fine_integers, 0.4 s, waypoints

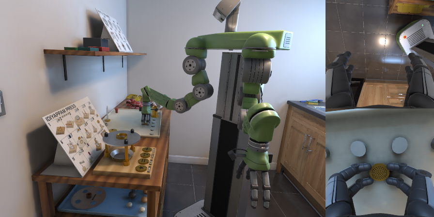R 212 -539 856, 0 0 -100, 63 78 0, 29, tips 19 -24 130, 18 22 130, -18 21 131, -18 -23 131. L 357 410 950, 0 0 -100, -61 -79 0, 126, tips 18 74 147, 18 -74 146, -18 -74 147, -18 74 147. Base. Camera 949 711 1378, -56 -79 -26, -82 57 4
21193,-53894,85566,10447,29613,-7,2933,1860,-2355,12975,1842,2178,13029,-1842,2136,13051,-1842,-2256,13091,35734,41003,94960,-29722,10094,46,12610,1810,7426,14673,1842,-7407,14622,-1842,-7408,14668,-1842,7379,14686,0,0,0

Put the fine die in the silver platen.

21848,-54974,88401,9899,29818,-10,1433,1862,-2161,12845,1842,1407,12697,-1842,1358,12727,-1842,-1328,12683,35731,40990,94975,-29722,10094,49,12592,1811,7424,14629,1842,-7459,14597,-1842,-7443,14675,-1842,7355,14694,-6,2,1
